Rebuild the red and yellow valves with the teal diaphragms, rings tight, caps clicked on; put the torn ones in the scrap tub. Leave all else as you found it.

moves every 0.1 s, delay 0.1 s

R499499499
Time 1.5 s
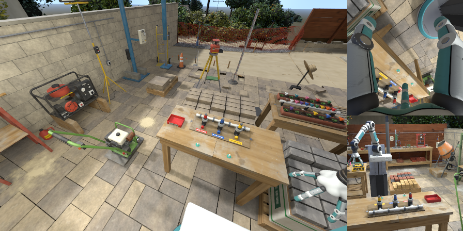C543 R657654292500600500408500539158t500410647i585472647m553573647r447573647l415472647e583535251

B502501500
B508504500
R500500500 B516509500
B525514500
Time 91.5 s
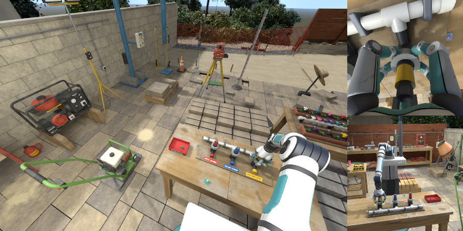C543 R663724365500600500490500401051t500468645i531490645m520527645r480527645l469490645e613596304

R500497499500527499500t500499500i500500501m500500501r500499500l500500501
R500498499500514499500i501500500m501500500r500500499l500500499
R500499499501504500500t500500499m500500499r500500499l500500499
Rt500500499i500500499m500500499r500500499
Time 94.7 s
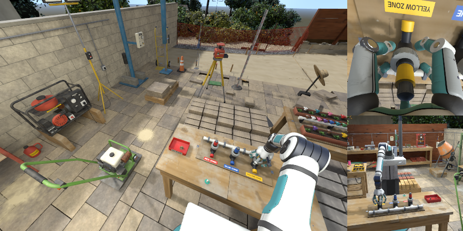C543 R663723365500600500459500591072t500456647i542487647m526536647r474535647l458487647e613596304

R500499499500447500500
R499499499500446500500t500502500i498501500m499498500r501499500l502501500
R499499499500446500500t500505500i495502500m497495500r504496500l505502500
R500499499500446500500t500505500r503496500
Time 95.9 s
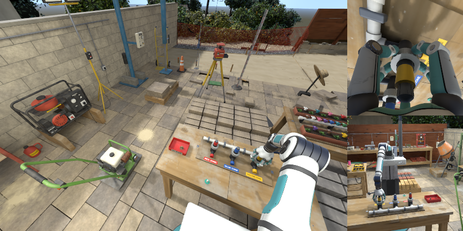C543 R663724365500600500410500456051t500466646i532489646m520527646r481527645l468490645e613596304

R500498499500552500500t500524488m480473481r518473482l532508482
R500498499500554500500
R500498499500554500500t500523488
R499498499500554500500i468511482
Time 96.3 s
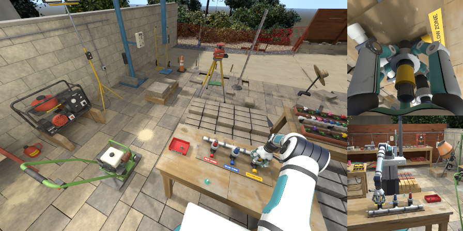C543 R663724365500600500405500530051t500467646i532489646m520527646r481527645l468490645e613596304

R499498499500554500500
R500498500500554500500t500525487i467511480m479472480r519472481l533508481
R500498500500553500500t500526487i466512479m478471479r520471480l535509480
R500498499500553500500i465512479
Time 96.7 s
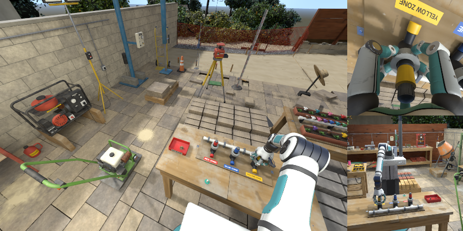C543 R663724365500600500456500590051t500467645i532489646m520527646r481527645l468490645e613596304

R500498500500554500500
R500498500500554500500l534508480
R500498500500554500500
R500498500501554500500t500525487i466511479
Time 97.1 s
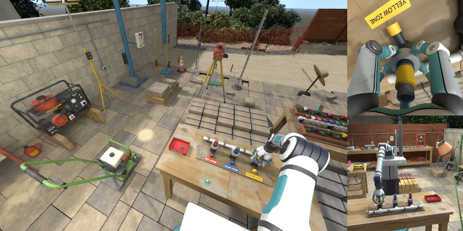C543 R663724365500600500533501594051t500466645i532490646m519527646r481527645l468490645e613597304

R500498499501554500500
R500498499500554500500i466511480m479471480r520472481
R500498500500553500500
R500498500500553500500
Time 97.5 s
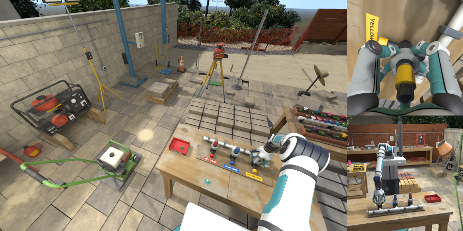C543 R663724365500600500591500542051t500466645i532490646m519527646r480527645l468490645e613597304

R500498500500554500500
R500498500500554500500
R500498499501554499500
R500498499501554499500
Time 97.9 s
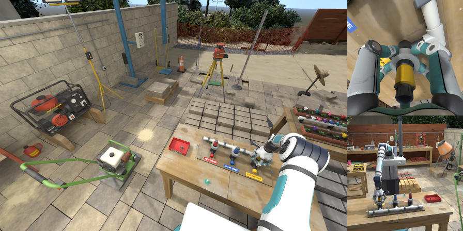C543 R663724365500600500594500465051t500466645i531490645m519527646r480527645l468490645e613597304

R500498500500553500500
R500498500500553500500
R500498500500554500500
R500498500500554500500
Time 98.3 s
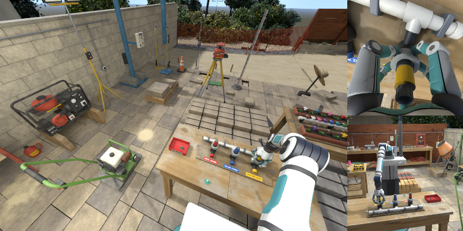C543 R663724365500600500540500409051t500467645i532490645m519527646r480527645l468490645e613597304

R500498499500554500500
R500498499500547499500t500513495i481506492m489484492r511484492l519504492
R500498499500535499500t500501500i499500500m500499500r500499500l501500500
R500498500500521500500t500499500i501500500m500501500r500501500l499500500
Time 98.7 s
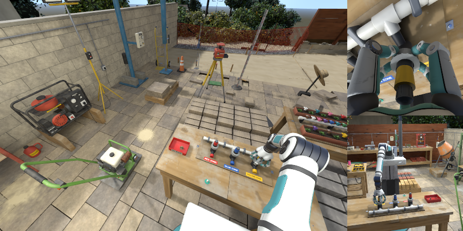C543 R663724365500600500469500405052t500466646i532490646m519527646r480527646l468490645e613597304

R500498499500509500500
Rt500499499m500500499r500499499
R499499499i500500499r500499500l500499500
Rt500495500i505498500m503503500r497503500l497498500
Rt500493501i509497500m505507500r495506500l493496500
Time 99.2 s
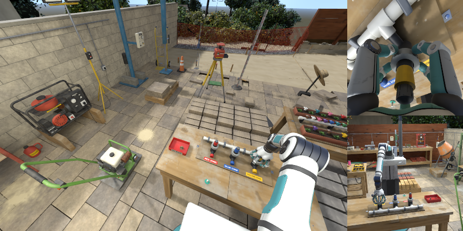C543 R663724365500600500457500410056t500464645i534489646m521530646r479530646l465490646e613597304

Rm505506500r495506500
Rt500496501i504498501
R499499499500495500500r499501501
R500499499500486500500
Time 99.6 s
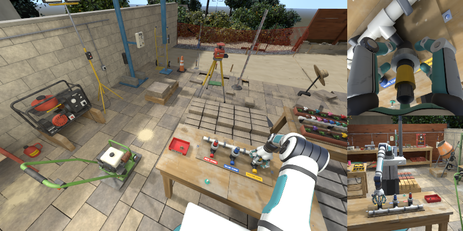C543 R663724365500600500457500410071t500457646i542487646m526535646r474535646l459486646e613597304

R500499499500473500500
R500499498500460500500m500500501l500500501
R499499498501452500500
R499499499501449500500
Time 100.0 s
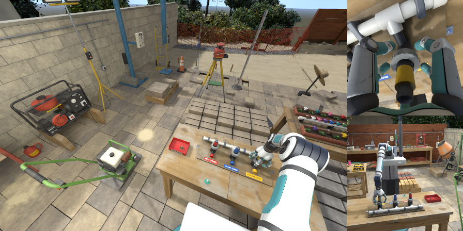C543 R663724365500600499494499400072t500457647i542486647m526536646r474535647l458486646e613597304

R500499499500449500500
R500499499500449500500
R500499499500448500500
R500499499500448500500
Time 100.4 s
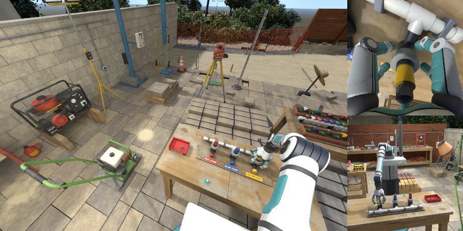C543 R663724365500600500564500424072t500457647i542486647m526536647r474535647l458486647e613596304

R499499499500449500500t500503500i496502500m497497500r503497500l504502500
R499499499500449500500t500507500i493503500m495494500r505494500l507503500
R500498499500449500500t500510500i490504500m494491500r504495500
R500499499500449500500t500505500i495502500m497495500r504495500l506502500
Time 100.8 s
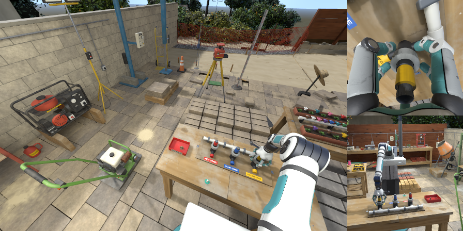C543 R663724365500600500599500490066t500460647i539487647m524534647r476533647l461488647e613596304

R500499499500455500500t500504500i495501500m497495500r503495500l505502500
R500499499500466500500t500510496i486504494m491488494r509487494l515505494
Rt500523489i470509483m481474483r519474483l530510483
R500499499500505500500t500529484i462512475m477468475r524468475l538512475
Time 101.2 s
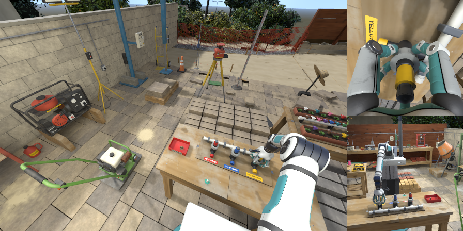C543 R663724365500600500586500552053t500465647i533490647m520528647r480528647l467489647e613597304

R500498499500525500500t500527486i465511479m479471479r522471479l535511479
R500498499500539500500t500527486i465512478m478471478r521469478l536510478
R500498499500546500500t500528485i463512476m476469476r522468476l538510476
R500498499500549500500
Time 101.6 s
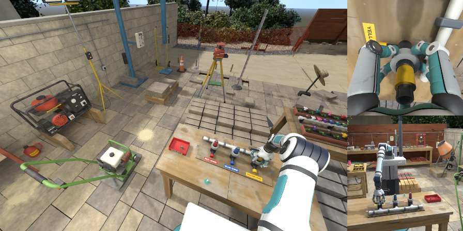C543 R663725365500600500597500525050t500467646i531490646m520526646r481527646l468491646e613597304

R500498499500549500500
R499498499500549499500
R499498499500549499500
R500498499500549500500
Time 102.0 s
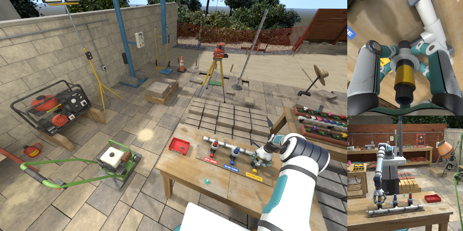C543 R663725365500600500589500454050t500467646i531490646m520526646r481527646l468491646e613597304

R500498499500549500500t500529484i463513475r522467475l539509475
R499498499500549500500
R499498499500545500500m476469475
R499498499500539500500i462513475r522466475
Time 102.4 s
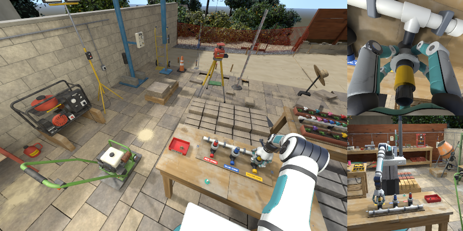C543 R663725365500600500536500407050t500467646i531490645m520526646r481527646l468491646e613597304

R500498500500531500500
R500498500500523500500m474469474r521465474l540508474
R500497500500515500500t500529484i463516474l541505474
R500497499500508500500i463519474m470471474r517462474l542501475
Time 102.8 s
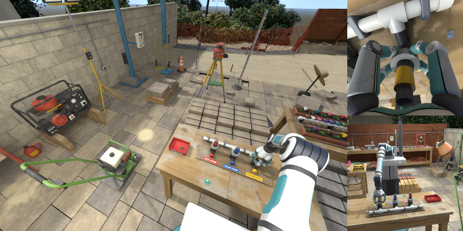C543 R663725365500600500491500400050t500467645i530486645m523524646r485529646l467494645e613597304

Ri464521474m468473474r515461474l542499475
Rr514461474l542498475
Ri465522475m467474475r513461475l542497475
R500497500500506500500
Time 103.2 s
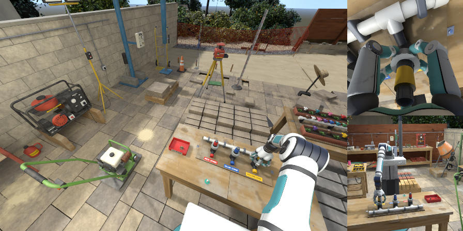C543 R663725365500600500487500401050t500467645i530486645m524523645r486530645l467494645e613597304

R500497500500512500500i465524475m467475475r512460475l542497475
R500497499500513500500
Ri467525475m465476475r510458474l541502475
R500497499500506500500t501528485i468527475m464477475r509457474l541501475
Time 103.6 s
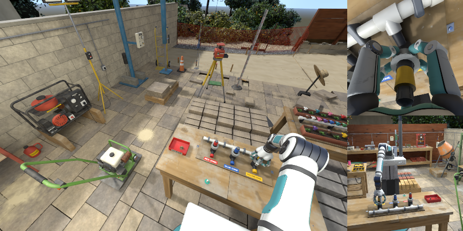C543 R663725365500600500479500402050t500468645i529485645m525522645r487531645l469491645e613597304

hold
Ri469529476m463478475r507456474l541500475
hold
Rt501527485i470530476m463479475r506455474l542499474
R499496499
Rt501527485i471531476m462480475r505454473
hold
Rt501527485i471532475m461480474r504453472l542499473
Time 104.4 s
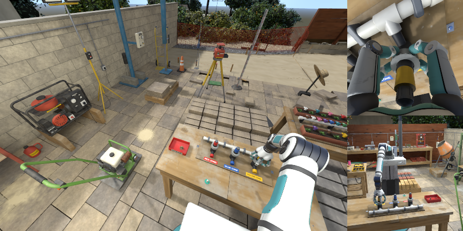C543 R663725365500600500479500402051t500468645i530487645m524523645r486531646l469490645e613597304

hold
Rt501521490i475524482m468481481r509459476l536503480
Rt500507497i491506496m490493496r502485495l513501495
Rt500499500i499499500m500500501r500500501l500501500
Ri500499500m500501500r499500500l499500500
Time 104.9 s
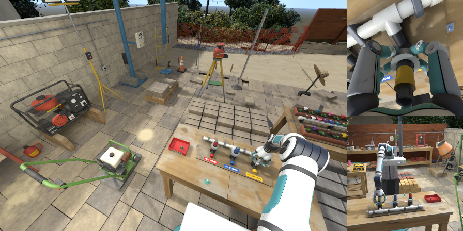C543 R663725365500600500479500402052t500467645i531487646m526523646r487532646l468490646e613597304

Rr499500500l500499500
Rt500500499i500501499m499501499r499499499
Rt500498499i502500499m500503499r498501499l499498499
Rt500495500i506500500m500506500r494502500l496498500
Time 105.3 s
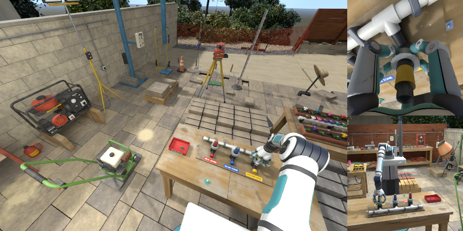C543 R663724365500600500475500403056t500465645i532485646m527525646r486534646l466489646e613597304

Rt500494501i507501500m500508500r493503500l494497500
Ri505501501m498506501r493500501l496499501
R500497499t500497501i504501501m499505501r494500501l496499501
R500489499500499500500t500496501i504500501m501505501r495501501l496499501
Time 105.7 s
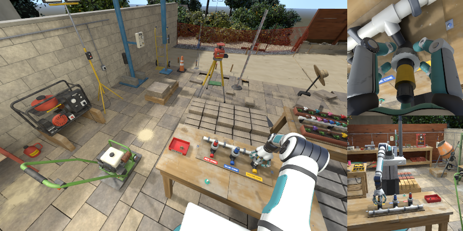C543 R663724365500600499474500403067t500459646i539486646m526532646r478535646l461487646e613597304

R500479499501497500500m501503500r497502500
R500465499501497500500r498501500
R499455498500497500500
R499455499500496500500i501500500
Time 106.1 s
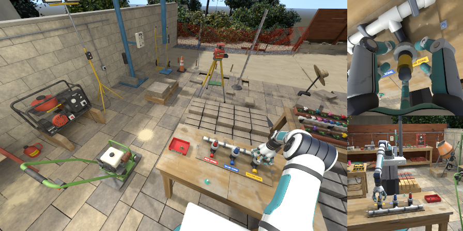C543 R663713365500600500477501403073t500456647i542486647m526536647r474536647l458486647e612590302

R497463500500496500500
R488472504499497500500
R477478509499497500500
R464483514500497500500
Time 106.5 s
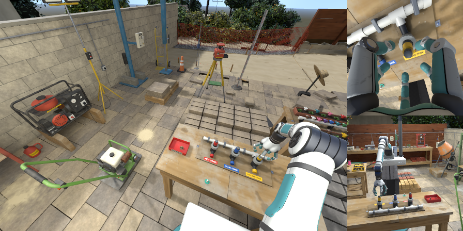C543 R660699367500600500483500402073t500455647i542486647m526536647r474536647l458486647e608579300

R454486518500497500500
R450490520500496500500
R450492521500496501500
R450494521500497501500
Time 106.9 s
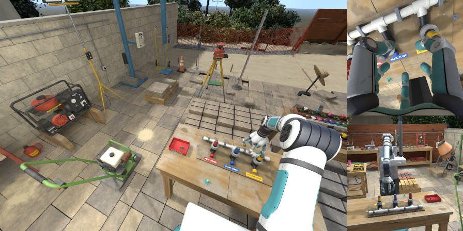C543 R641694375501600500488500401073t500455647i542486647m526536647r474536647l458486647e599573302

R450495521500497500500
R449497520500497500500
R449498520500497501500
R450499520500496501500
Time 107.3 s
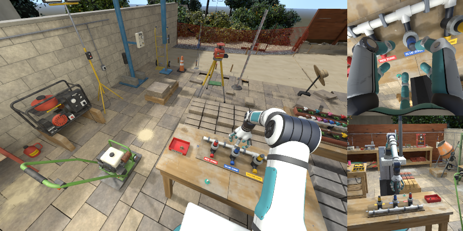C543 R619692384501600500492500400073t500455647i542486647m526536647r474536647l458486647e588571306

R451501520500496500500
R453502519501497500500
R457504517501497501500
R468505512500497501500
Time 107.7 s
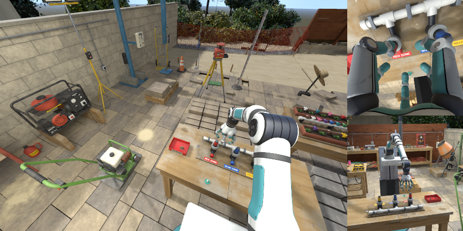C543 R598693393501600500497500400073t500455647i542486647m526536647r474536647l458486647e578573310

R480507508500497500500
R491504503
R498500500
hold
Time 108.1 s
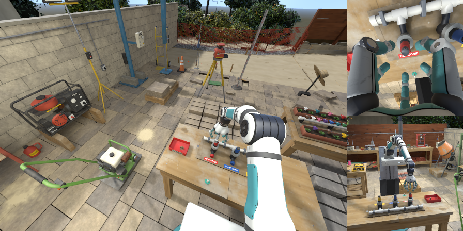C543 R590695397501600500501500400073t500455647i542486647m526536647r474536647l458486647e574576313

hold
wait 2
R501501498
hold
hold
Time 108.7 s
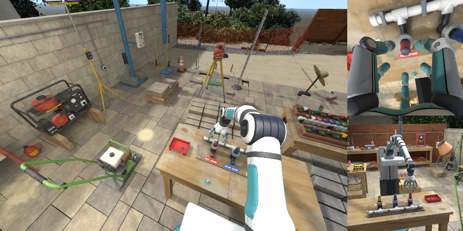C543 R590696397501600500501500400073t500455647i542486647m526536647r474536647l458486647e574576313

hold
R501507499500499500500
R501518499500498500500
R501531499
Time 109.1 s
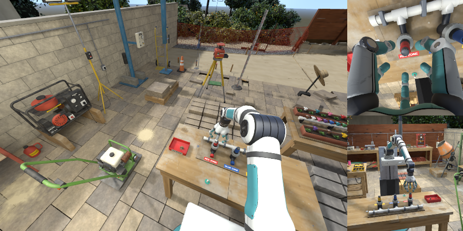C543 R590697397501600500501500400073t500455647i542486647m526536647r474536647l458486647e574577314

R501540499501498500500t500502500i498501500m499499500r501498500l502501500
R501544498t500505500i495502500m497496500r503495500l506502500
R501542498500499500500t500505500
R500533498500499500500t500505500i495501500m497496500r503495500l506502500
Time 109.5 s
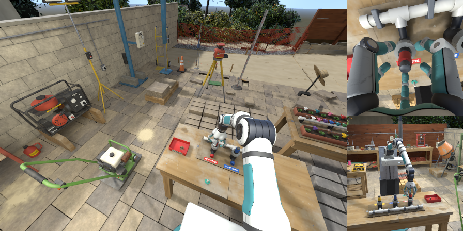C543 R591713397501600500504500400070t500457647i541487647m525535647r475534647l460487647e575587318

R500521499501498500500t500505500i495501500m497496500r504495500l505502500
R500509499t500505500i495501500m497496500
Rt500505499i493502498m496495498r505494498l507502498
Rt500513495i482506493m489485493r512484492l519506492
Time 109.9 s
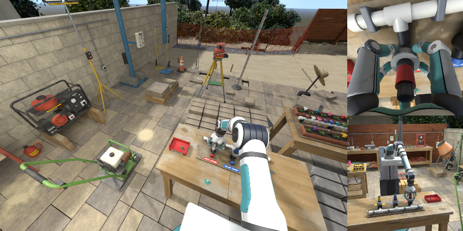C543 R590724397501600500506500400057t500464647i535489647m522530647r479529647l466489647e575594321

Rt500506498i492503497m495493498r506492497l509503497
Rt500519492i474509488m484479489r516478487l526509487
Rt500531483i459514473m475466474r525465473l541514473
Rt500536478i454516465m472461466r529461464l546515464
R501498498500499500500t500534480i456515468m473463469r528462467l544514467
R501498498500491500500t500532481i458515470m474464470r527463469l542513469
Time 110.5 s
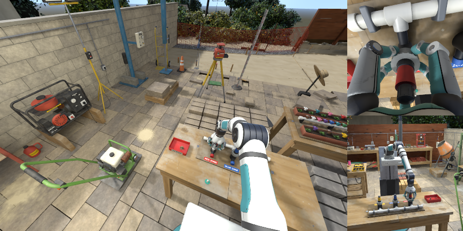C543 R590724397501600500506500400050t500468646i532489646m520527646r481527646l469490646e575594321

R501498498500479500500t500531482i459514471m475465472r526464471l541513471
R501498498500464501500t500530483i459513473m478464473r527466472l540515472
R500498498500453500500i460511473m480464474r529468472l540517472
R500498498500447500500l539517472
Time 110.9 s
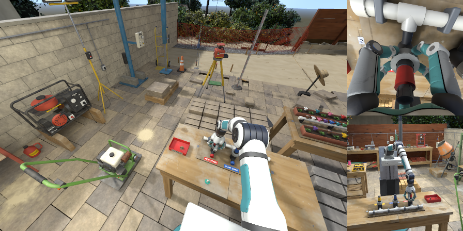C543 R590724397500600500543500410050t500467646i531491646m517528645r478525646l469488646e576594321

R501498498500445500500
R501498499500446500500
R501498499500446500500
R501498499500446500500
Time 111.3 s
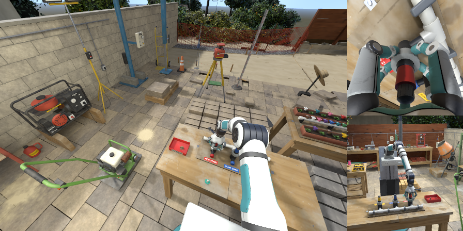C543 R590724397500600500595500468050t500467645i531489646m520527646r480527646l469490646e576594321

R501498499500446500500
R501498499500446500500i460514473r526466472l540514472
R501498499500447500500
R501498499500447500500
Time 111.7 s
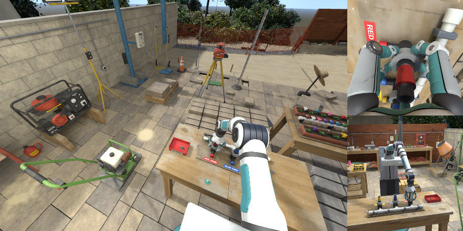C543 R590724397500600500589500546050t500467646i531489646m520527646r480527646l469490646e576594321

R501498499500446500500
R501498499500446500500
R501498499500446500500
R501498499500446500500
